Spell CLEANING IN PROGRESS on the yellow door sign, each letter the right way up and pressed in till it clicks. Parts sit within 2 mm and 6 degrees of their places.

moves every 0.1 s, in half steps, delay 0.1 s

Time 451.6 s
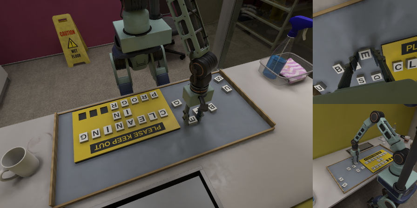C548 R535654365500600500406500466049e498514404

R500500500500498500481
hold
hold
hold
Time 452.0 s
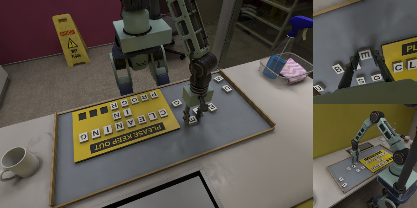C548 R535654365500600500406500466042e498515404

hold
hold
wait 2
R500480500
R496458501
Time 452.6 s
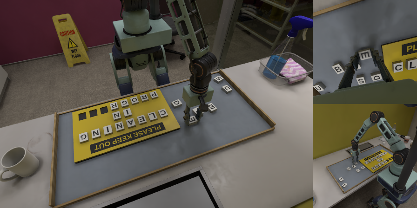C548 R535654365500600500406500466041e498515404

R480454503500492500500
R461464508500482500500
R432476512500470500500
R407484518502458501500
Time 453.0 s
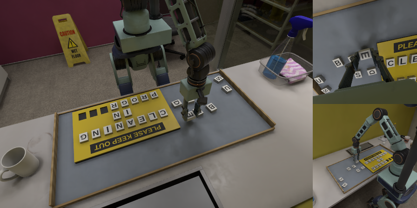C548 R531645366500600500409500460041e493508407

R386490521502450501500
R377494522500444500500
R374496525500444500500
R372498527502442501500
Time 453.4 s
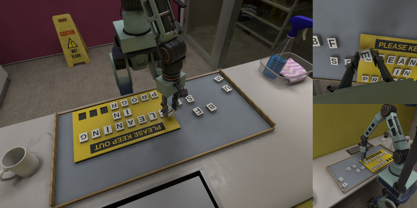C548 R503643371500600500433500425041e470500412

R375498524502444501500
R373498523501444503500
R372500525499442502500e406496532
R372500525500442500500e404500538
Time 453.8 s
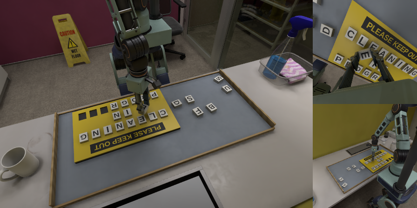C548 R475642376499600500471500404041e450498418

R371502524500442500500e408504544
R375502524501444503500e416508547
R386504523501450503500e425512544
R402508518499456502500
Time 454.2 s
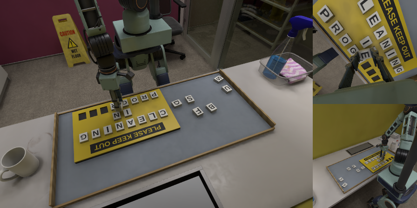C548 R451643381500600501509501400041e435499426

R430516513499468502500
R459524509500482500500
R480524502500492500500
R494522500
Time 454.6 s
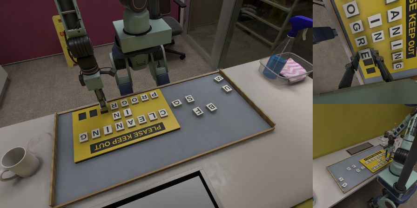C548 R434647384500600501534501406041e423504430

R500512500
R502504501501500503500
hold
R500500500500500500500
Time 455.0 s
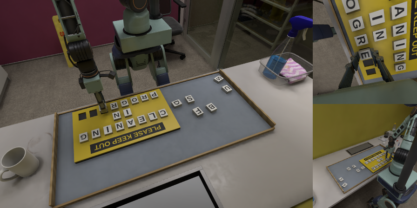C548 R434649384499600501534501406041e424505428

hold
hold
R502504501
R502510501
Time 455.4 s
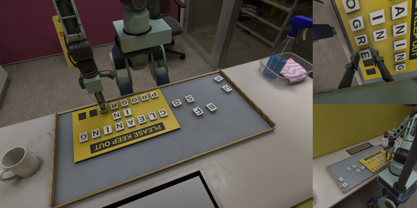C548 R434649384499600501534501406041e423505429

R500516500
R501518498
R500522500
R500528500
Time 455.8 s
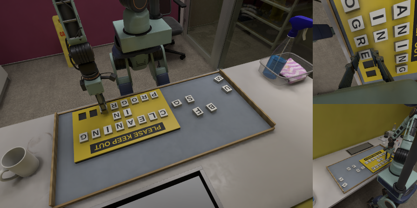C548 R434652384499600501534501406041e423506427

R500532500
hold
R500518500
R500502500
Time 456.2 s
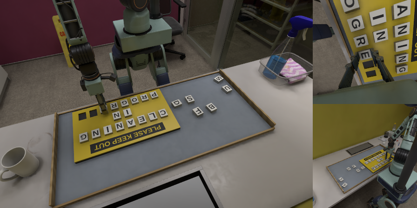C548 R434652384499600500534501406041e423507426

R500500500
R500498500
hold
hold
hold
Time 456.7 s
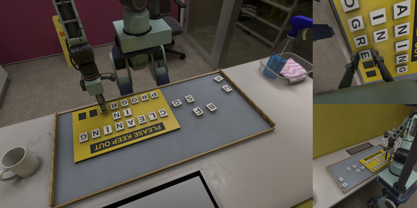C548 R434652384499600501534501406041e423506427

R500498500500500500510
R500498500500500500508
hold
hold
R500498500
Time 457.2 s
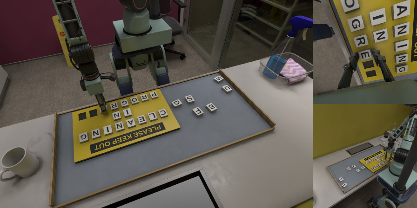C548 R434652384499600501534501406049e423506427

R500484500
R502470501
R518464502
R540464506
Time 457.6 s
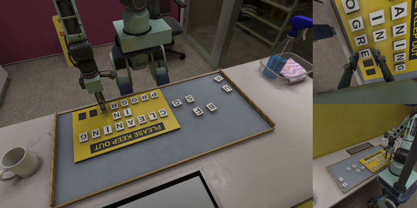C548 R435647384499600500534501406049e425502430

R571474510
R597484513
R614492513
R624496516
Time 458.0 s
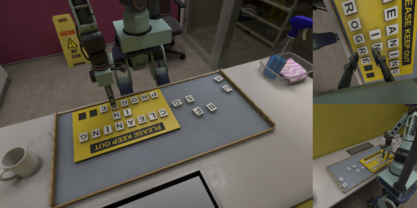C548 R452642386499600500534501406049e437497428

R631498519e570490470
R632498517
R630500516
R629500518
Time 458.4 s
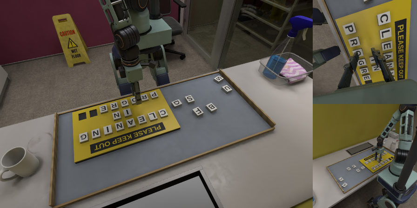C548 R480641390498600500534501406049e455495421

R629500518
R629502518
R630504516
R626504517
